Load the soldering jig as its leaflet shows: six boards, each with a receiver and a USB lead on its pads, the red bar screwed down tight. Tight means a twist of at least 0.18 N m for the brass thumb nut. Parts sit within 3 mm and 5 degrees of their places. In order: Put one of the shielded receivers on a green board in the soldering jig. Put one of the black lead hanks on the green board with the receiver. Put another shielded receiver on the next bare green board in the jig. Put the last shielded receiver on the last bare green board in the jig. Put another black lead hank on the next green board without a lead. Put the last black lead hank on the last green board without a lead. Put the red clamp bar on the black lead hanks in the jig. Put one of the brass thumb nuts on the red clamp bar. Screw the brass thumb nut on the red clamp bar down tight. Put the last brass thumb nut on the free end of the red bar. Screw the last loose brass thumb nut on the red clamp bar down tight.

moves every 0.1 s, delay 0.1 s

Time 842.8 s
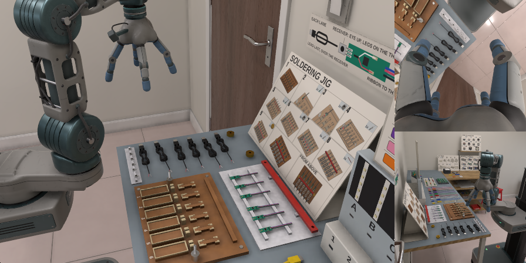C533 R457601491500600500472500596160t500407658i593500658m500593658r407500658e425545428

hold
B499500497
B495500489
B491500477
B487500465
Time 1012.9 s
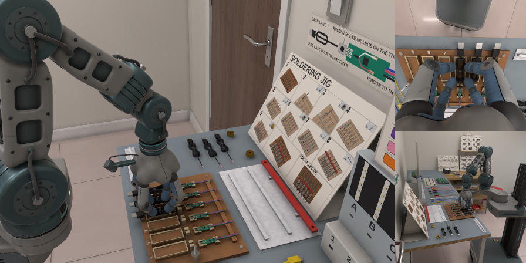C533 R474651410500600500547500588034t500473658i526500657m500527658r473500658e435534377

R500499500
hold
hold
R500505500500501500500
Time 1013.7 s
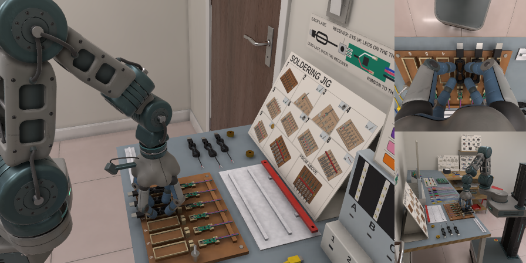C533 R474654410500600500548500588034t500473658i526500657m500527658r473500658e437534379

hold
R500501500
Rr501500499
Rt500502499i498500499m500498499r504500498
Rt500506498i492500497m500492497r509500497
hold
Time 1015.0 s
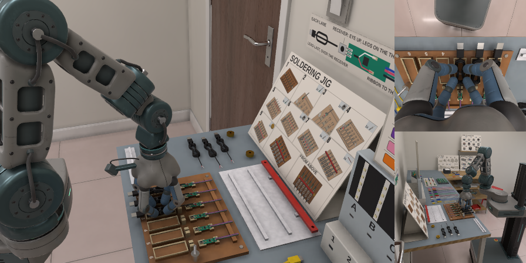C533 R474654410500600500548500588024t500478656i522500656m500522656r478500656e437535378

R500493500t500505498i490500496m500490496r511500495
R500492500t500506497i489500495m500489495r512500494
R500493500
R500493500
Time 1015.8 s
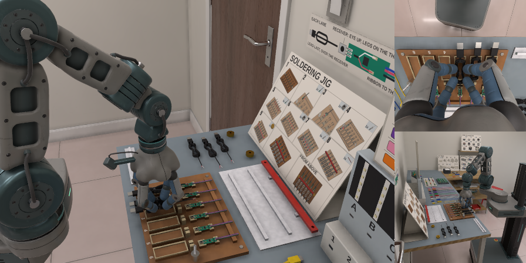C533 R474649410500600500548500588024t500478656i521500656m500521656r479500656e434534376

R500509499
R500510499
R500507500
hold
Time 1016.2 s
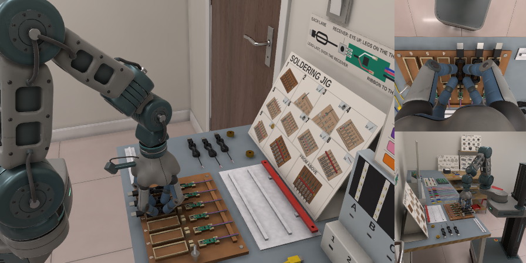C533 R474652410500600500548500588024t500478656i521500656m500521656r479500656e436534378

R500501500
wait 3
Rt500504499i493500497m500493497r508500497
Rt500499501i499500500m500499500r501500500
Rt500496501i504500501m500504501r496500501
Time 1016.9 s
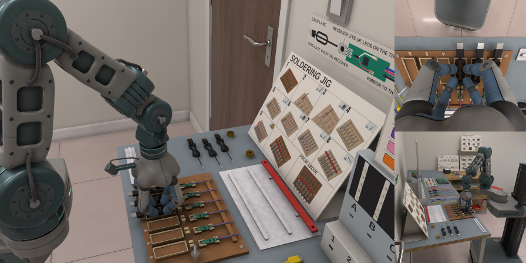C533 R474653410500600500548500588024t500478656i521500656m500521656r479500656e437535378

Rt500495501i506500502m500505501r495500501
Rt500496501m500505502r495500501
R500499500i503500501m500503501
R500497500m500501500r499500500
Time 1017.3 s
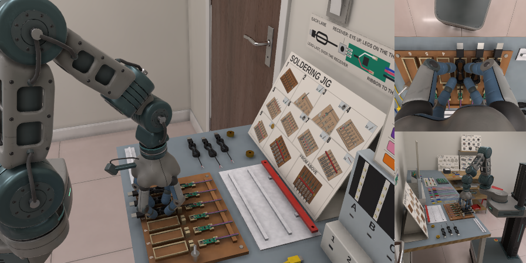C533 R474653410500600500548500588033t500474657i526500657m500526657r474500657e437535378

R500495500
R500494500
R500493500
hold
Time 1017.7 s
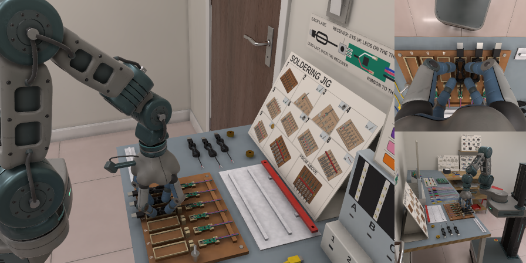C533 R474652410500600500548500588034t500473657i527500658m500526657r473500657e436534377

hold
hold
R500505500
R500509500
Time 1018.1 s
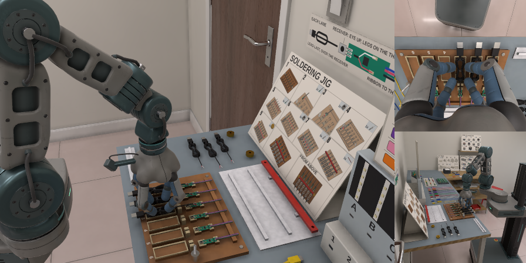C533 R474650410500600500548500588034t500473657i527500658m500526657r473500657e435534377

R500509500
R500507500
hold
R500502500
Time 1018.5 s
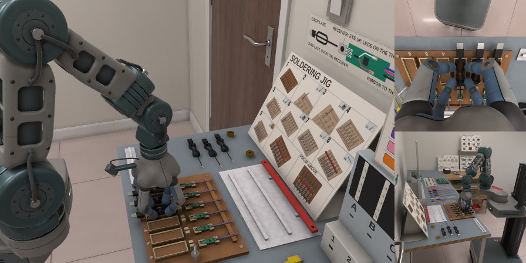C533 R474654410500600500548500588034t500473657i527500658m500526657r473500657e437535379

Ri499500500
Rt500501500
Rt500502499i497500499m500498499r502500499
Rt500505498i492500497m500492497r508500497
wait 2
R500497500m500494498
R500494500
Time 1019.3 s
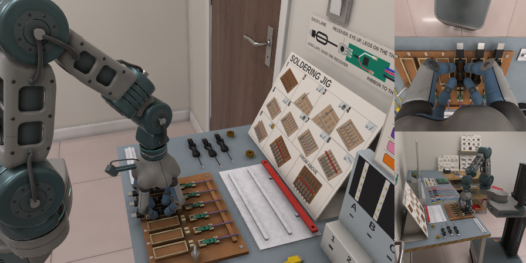C533 R474654410500600500548500588031t500475657i525500657m500525656r475500657e437535379

R500492500t500503499i495500498r505500498
R500492500t500503499i495500498m500495498r505500498
R500492500i494500498m500494498r506500498
R500494500t500504498i493500497m500493497r508500497
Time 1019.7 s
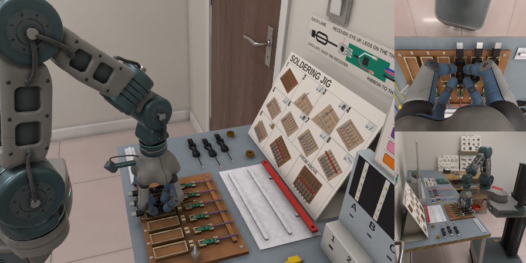C533 R474651410500600500548500588025t500478656i521500656m500522655r478500656e435534377

R500496500t500505498i492500496m500492496r509500496
Rt500506498i491500496m500491496r510500496
Rt500506497i489500495m500489495r511500495
hold
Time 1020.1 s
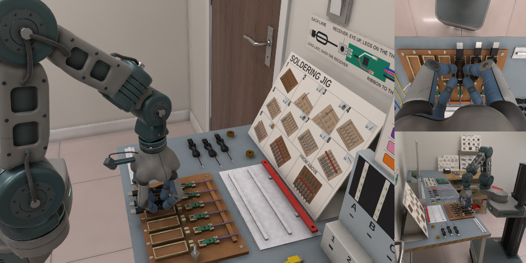C533 R474649410500600500548500588025t500478656i521500656m500522656r478500656e434534376

R500501500
R500505500500501500500
R500509500
R499509500
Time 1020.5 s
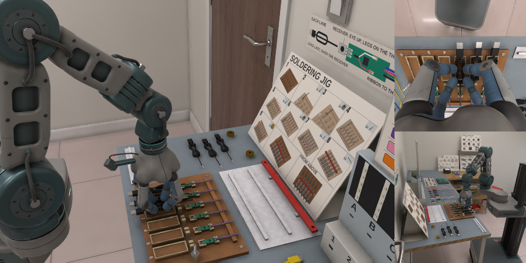C533 R474651410500600500549500587025t500478656i521500656m500521656r478500656e435534377

R499506500
R500503500
hold
hold
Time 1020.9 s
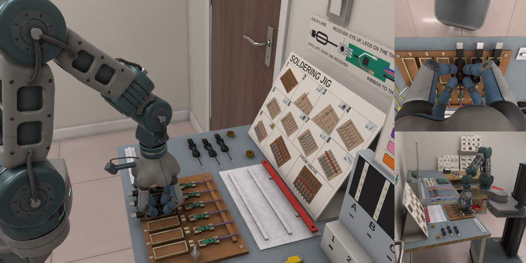C533 R474653410500600500549500587025t500478656i521500656m500521656r478500656e437535378

hold
Rt500506498i491500496m500491496r510500496
Rt500502499i497500498m500496498r504500498
Rt500498501i503500501m500503501r498500501
Rt500496502i506500502m500505502r495500502
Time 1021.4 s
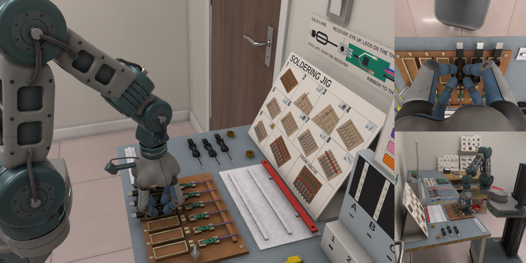C533 R474653410500600500549500587025t500478656i521500656m500522656r478500656e437535378

Rt500495502i506500502m500506502
Rt500497501i504500501m500503501
R500498500t500499500
R500496500
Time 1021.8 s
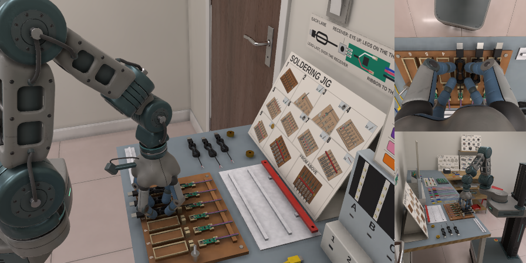C533 R474653410500600500549500587034t500473658i527500657m500526657r474500658e437535378

R500494500
R500493500
R500494500
hold
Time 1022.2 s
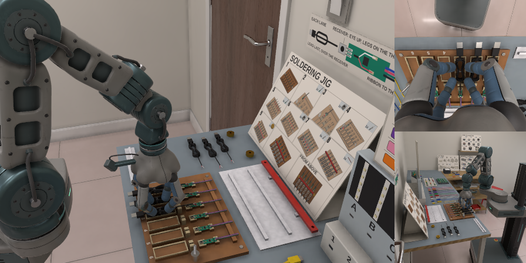C533 R474650410500600500549500587034t500473657i527500657m500526657r474500658e435534377

hold
hold
R500491503t500496500i504500500m500504500r496500499
R502483507500502500500
R504483516500509500500i503500500r497500500
